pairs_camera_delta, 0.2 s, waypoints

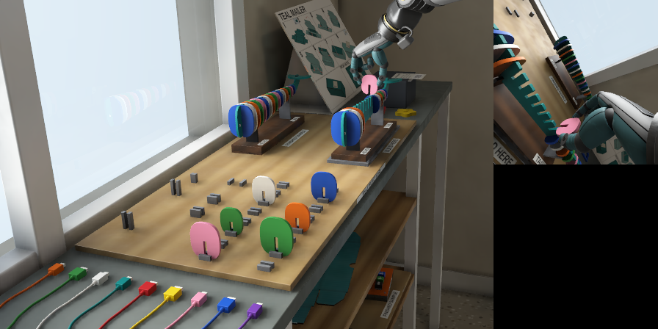R 264 -180 1378, 17 81 56, -90 -11 43, 19, tips 15 18 104, 12 60 105, 5 37 53. Base. Camera 457, -6 -94 -34

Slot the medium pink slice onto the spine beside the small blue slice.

position x=-1 y=+1 z=+0 rotation rx=-0.4 ry=-0.3 rz=-0.4 grip=-15 thumb thumb_x=+0 thumb_y=+18 thumb_z=-4 index index_x=+3 index_y=-17 index_z=-5 middle middle_x=+0 middle_y=+0 middle_z=+0 | base forward=+0 left=+0 turn_left=+0.0
